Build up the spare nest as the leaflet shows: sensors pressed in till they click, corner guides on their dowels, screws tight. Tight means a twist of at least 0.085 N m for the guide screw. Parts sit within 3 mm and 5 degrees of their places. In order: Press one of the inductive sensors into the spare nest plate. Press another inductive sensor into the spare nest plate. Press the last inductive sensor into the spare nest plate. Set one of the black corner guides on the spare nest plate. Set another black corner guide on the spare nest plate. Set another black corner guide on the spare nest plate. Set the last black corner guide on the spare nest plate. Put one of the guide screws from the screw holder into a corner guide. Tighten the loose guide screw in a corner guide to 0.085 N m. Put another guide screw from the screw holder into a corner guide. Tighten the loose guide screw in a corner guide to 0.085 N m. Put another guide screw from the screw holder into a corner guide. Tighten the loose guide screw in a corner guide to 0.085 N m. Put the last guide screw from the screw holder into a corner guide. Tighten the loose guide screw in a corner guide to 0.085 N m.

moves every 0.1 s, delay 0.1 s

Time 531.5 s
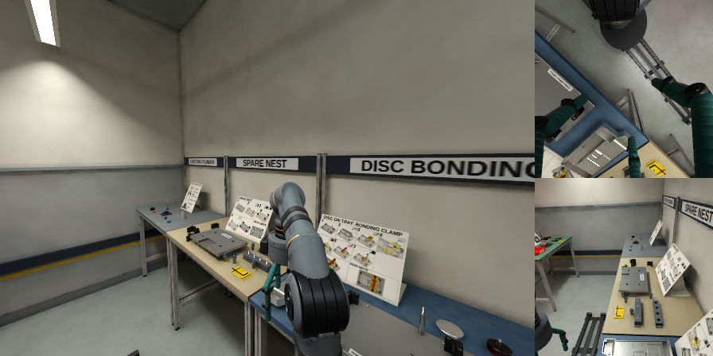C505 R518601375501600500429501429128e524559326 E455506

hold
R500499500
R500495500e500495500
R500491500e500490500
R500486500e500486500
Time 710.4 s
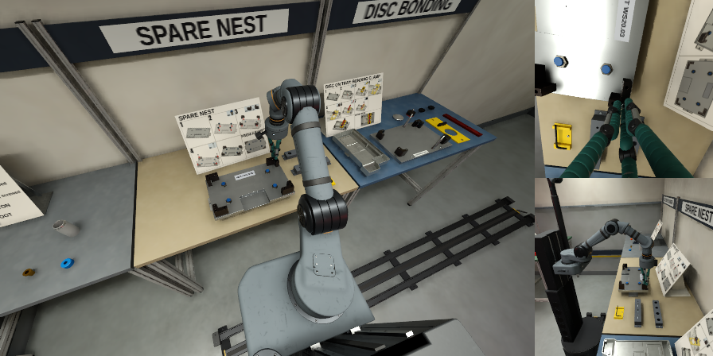C551 R515670421500600500408500538009e526571369 E483552

R500499500500554500500
R500499500500554500500
R500499500500552500500
R500499500500539499500
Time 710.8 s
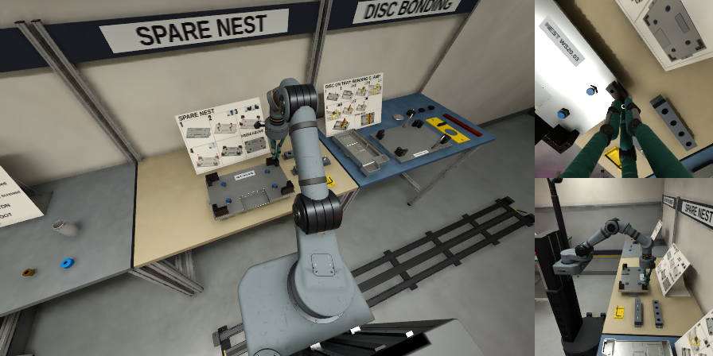C551 R515670421500600500465500594009e524571369 E483552

R500499500500525499500
R500499500500519500500
R500499500501518500500
R500499500501518500500e503499500
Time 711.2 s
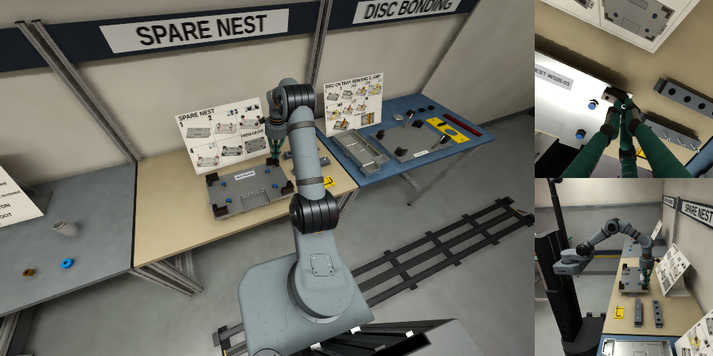C551 R515670421501600500504500600009e523571369 E483552

R500499500500518500500
R500499500500518500500
R500499500500518500500
R500499500500517500500
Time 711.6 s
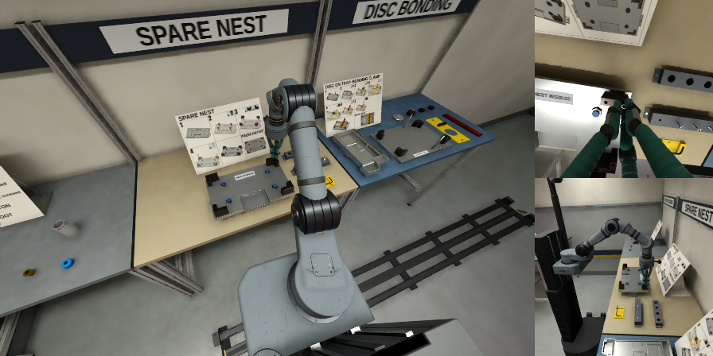C551 R515671421501600500528500596009e523571369 E483552

R500499500500517500500
R500499500500518500500
R500499500500518500500
R500499500500518500500
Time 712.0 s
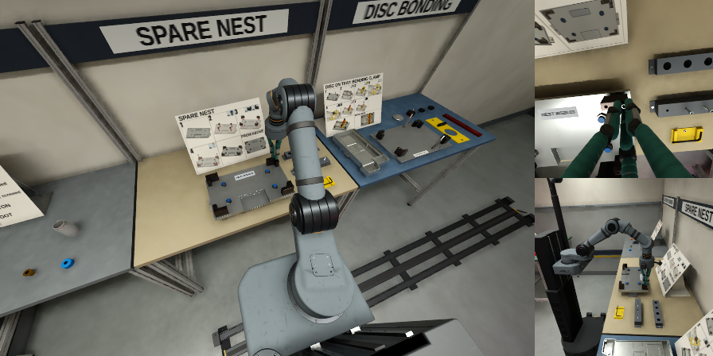C551 R515671421501600500556500583009e523571369 E483552

R500499500500518500500
R500499500500518500500
R500499500500517500500
R500499500500517500500
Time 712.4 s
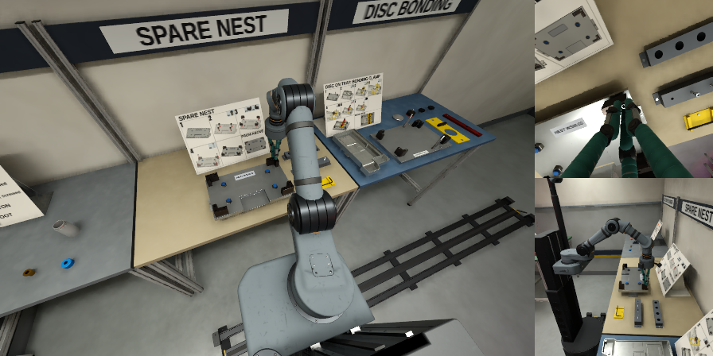C551 R515671421501600500577500564009e522570369 E483552

R500499500500518500500
R500499500500518500500
R500499500500518500500
R500499500500518500500
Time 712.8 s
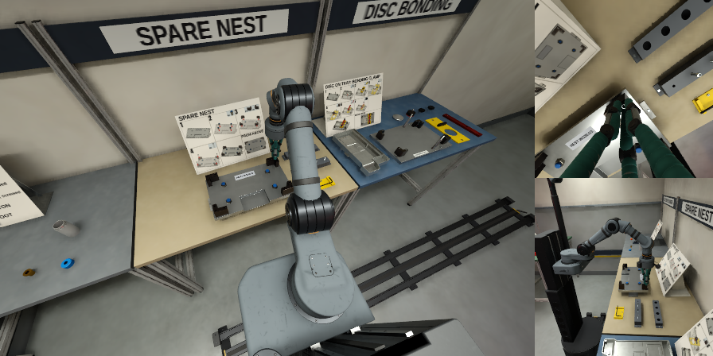C551 R515671421501600500591500541009e522570369 E483552

R500499500500518500500
R500499500500518500500
R500499500500516500500
R500499500500510500500
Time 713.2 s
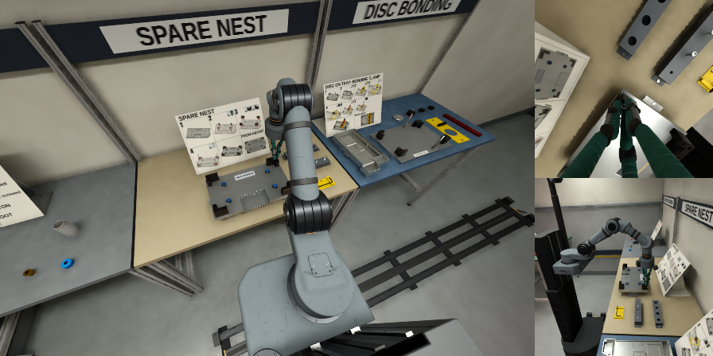C551 R515671421500600500599500515009e521570369 E483552

hold
hold
hold
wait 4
R500498500500495500515
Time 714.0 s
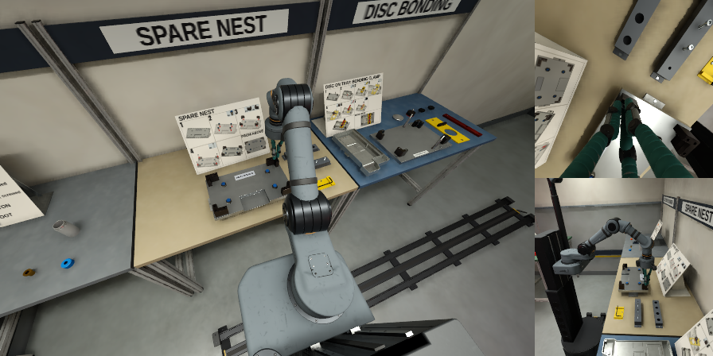C551 R515671421500600500600500509009e521570369 E483552

R500498500500488500510
R500499500500471500500
R500501500500455500500
R500501500500448500500
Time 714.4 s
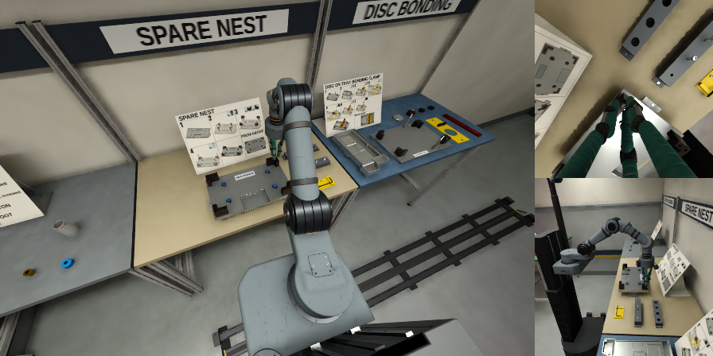C551 R515670421501600500595499532019e521570369 E483552

R500500499500446500500
R500500499500446500500
R500500500500445500500
R500500500500445500500
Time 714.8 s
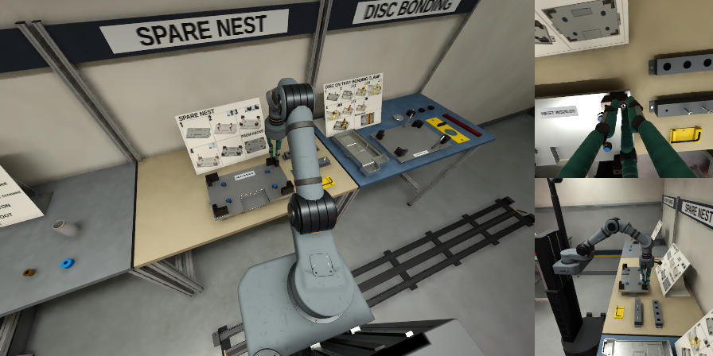C551 R515670421501600500543499590019e523570369 E483552

R500500500500446501500
R500500500499446501500
R501500500500446500500
R500500500500446500500
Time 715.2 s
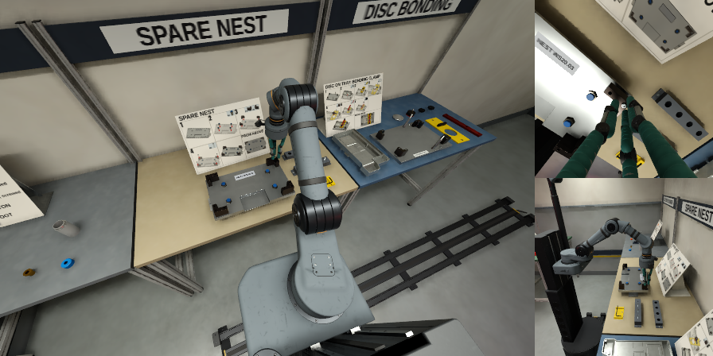C551 R515670421501600500472500596019e524571369 E483552

R500500500500446500500
R500500500500446500500
R500500500500446500500
R500500500499446500500
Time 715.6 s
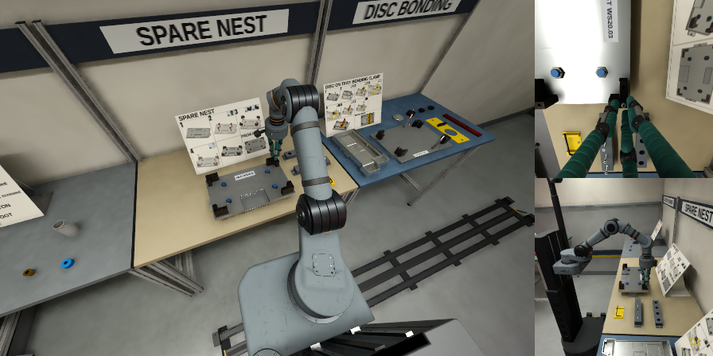C551 R515670421501600501406500535019e525571369 E483552

R500500500499446500500
R500500500500446500500
R500500500500446500500e506504499
R500500499500446500500
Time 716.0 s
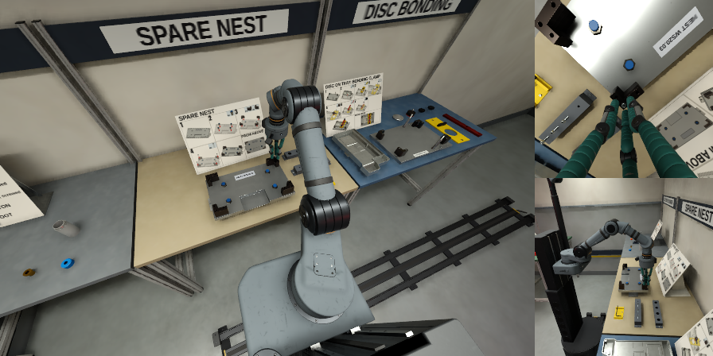C551 R515670421501600500406501465019e527572369 E483552

R501500500500446500500
R500500500499445500500
R499500500499445500500
R500500500500446500500
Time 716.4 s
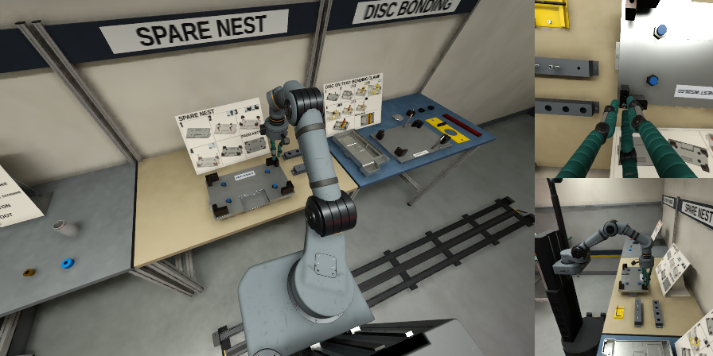C551 R515670421501600500473501404019e528573369 E483552

R501500500500446500500
R500500500500446500500
R499500500500450500500
R500500500500469500500
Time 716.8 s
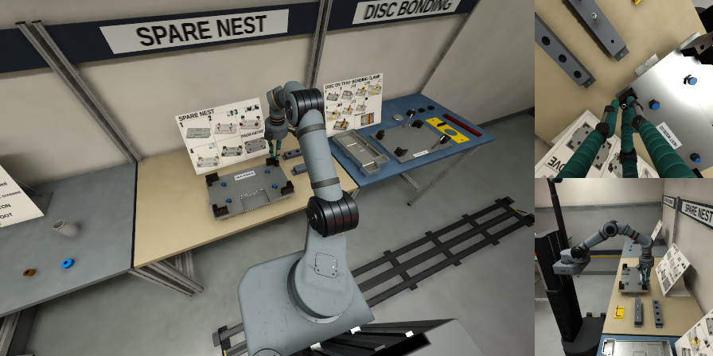C551 R515670421501600500552500415019e529574369 E483552

R501500500500489500500
hold
hold
hold
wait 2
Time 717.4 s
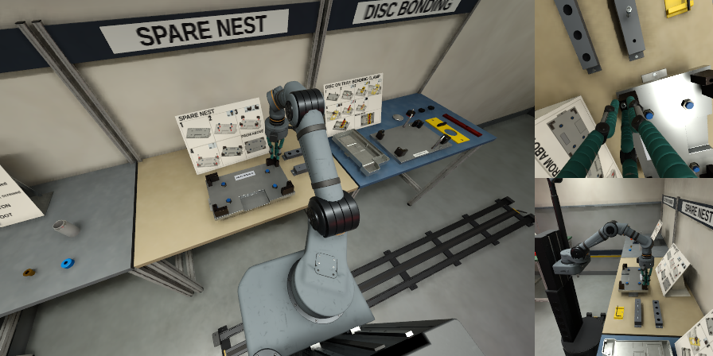C551 R515670421501600500573500432019e529574369 E483552

R500501500
hold
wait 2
R500500500500504500481
R500500500500512500500
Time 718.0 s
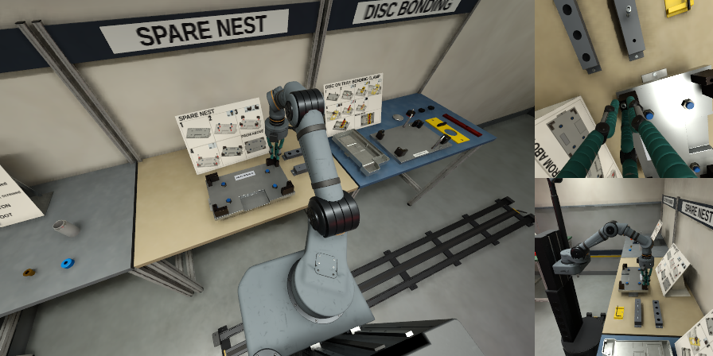C551 R515671421501600500573500432019e529574369 E483552

R500500500500529500500
R500500500500546500500
R500500500500554500500
R500500500500556500500
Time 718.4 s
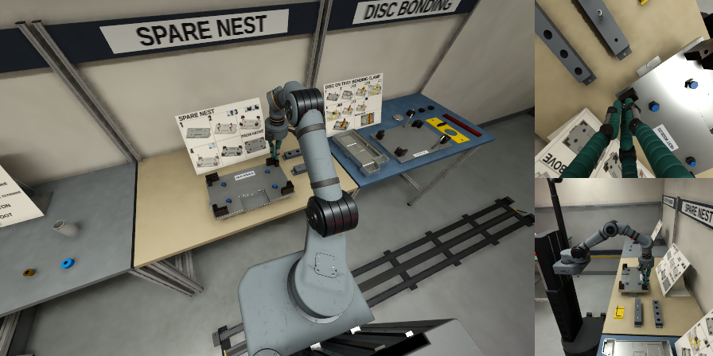C551 R515671421501600501539500408010e528573369 E483552

R500500500500555500500
R500500500500555500500
R500500500500555501500
R500500500500555501500e502500500
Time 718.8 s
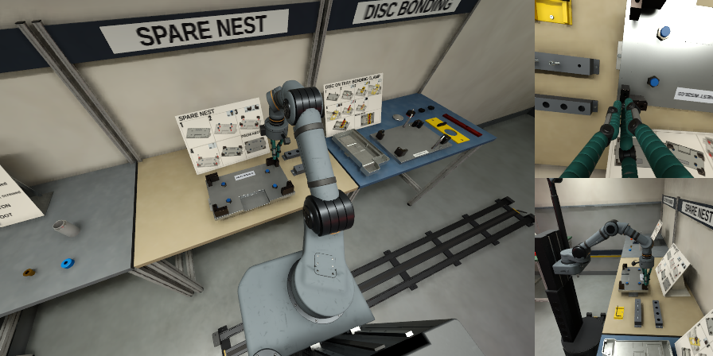C551 R515671421501600500457501409009e527573369 E483552

R500500500500556500500
R500500500500556500500
R500500500500555500500
R500500500500555500500
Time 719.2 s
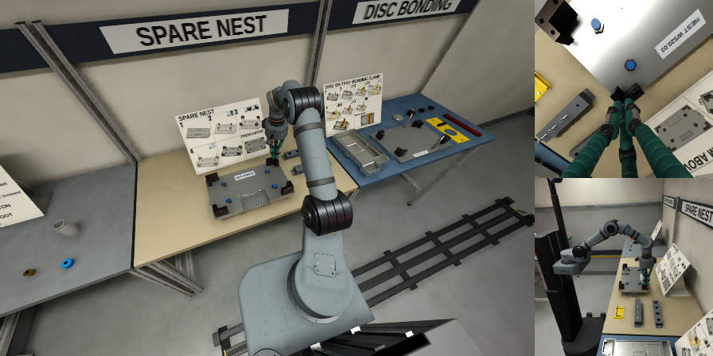C551 R515671421501600500408501462009e527572369 E483552

R500500500500555500500
R500500500500555500500
R500500500500555500500
R500500500500552500500
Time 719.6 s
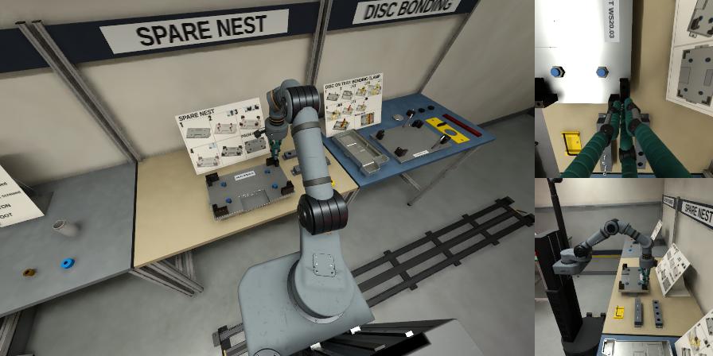C551 R515671421501600500415500552009e526572369 E483552

R500500500500532500500
R500500500500511500500
hold
hold
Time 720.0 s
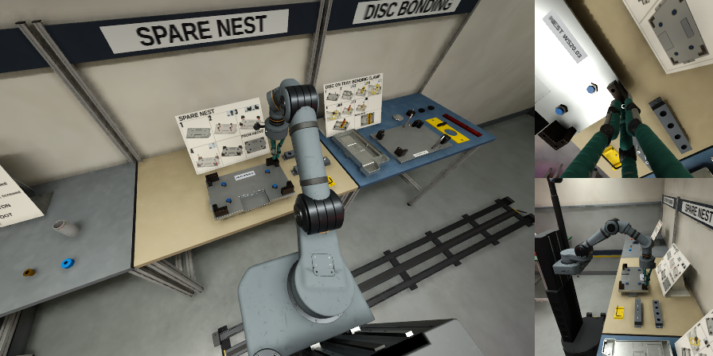C551 R515671421500600500450500587009e525571369 E483552

R500499500500522500500
R500499500500543500500
R500499500500550500500
R500499500500551500500
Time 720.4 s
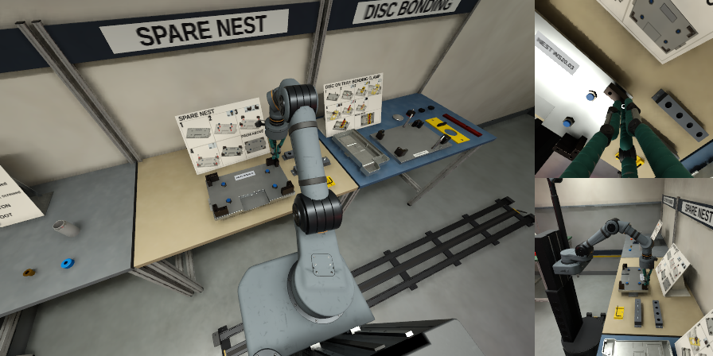C551 R515671421500600500480500598009e524571369 E483552

R500499500500552500500
R500499500500552499500
R500499500500552499500e499501500
R500499500500551500500
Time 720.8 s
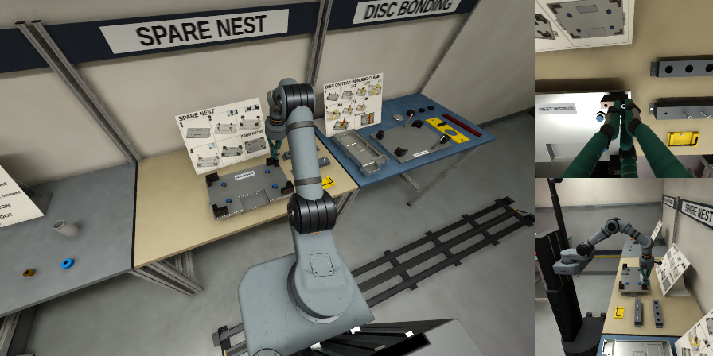C551 R515671421500600500555500583009e522570369 E483552

R500499500500551501500
R500499500500549500500
R500500500500500500500
hold
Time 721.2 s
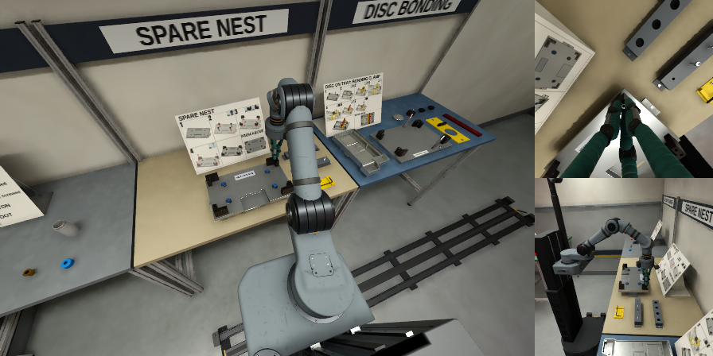C551 R515670421500600500598500522008e522570369 E483552

hold
hold
hold
R500500500500500500516
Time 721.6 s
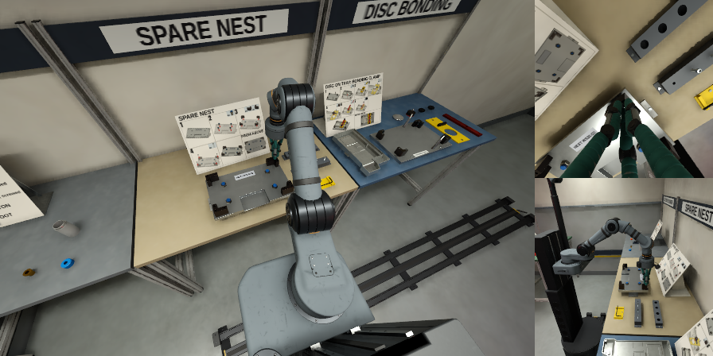C551 R515670421500600500592500539008e522570369 E483552

hold
hold
R500501500
hold
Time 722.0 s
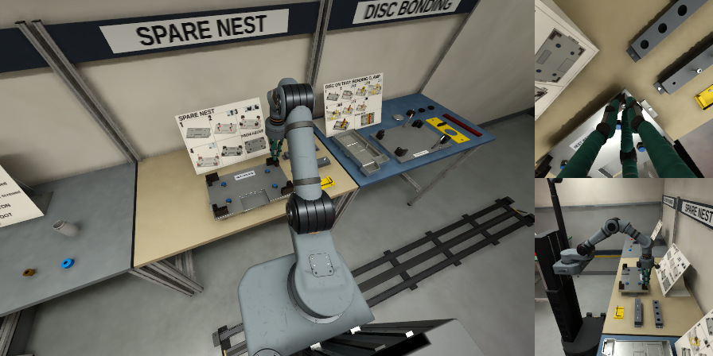C551 R515670421500600500592500539022e522570369 E483552

hold
R500493500
R500486500500499500500
R503483500500495500500
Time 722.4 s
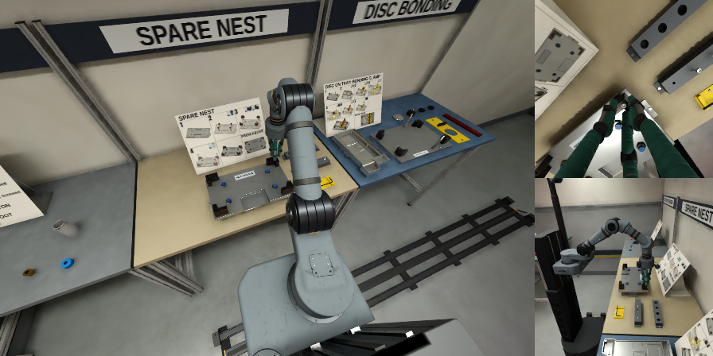C551 R515669421500600500592500539024e522570368 E483552

R508485500500489500500
R516491500500479500500
R524497500500469500500
R531500501500460500500
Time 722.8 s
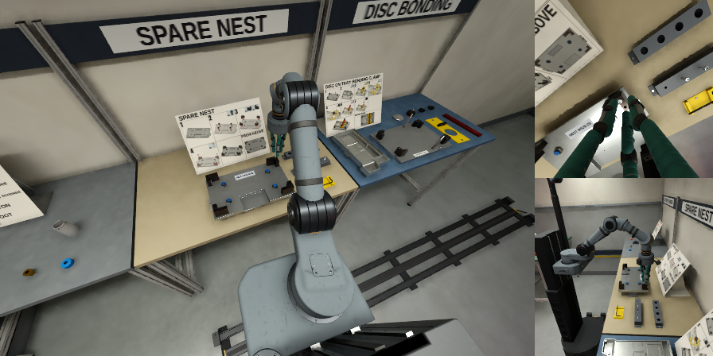C551 R519663421500600500583500555024e525567367 E483552

R535500501500453500500
R537500501500450500500
R537500501500450500500
R537500501500450500500
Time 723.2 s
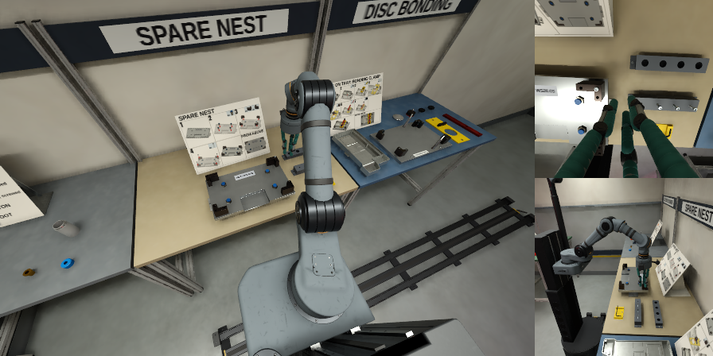C551 R531663421500600500539500592024e535567367 E483552

R536502501500450500500
R536509500500451500500
R534516500500454500500
R527523501501463500500
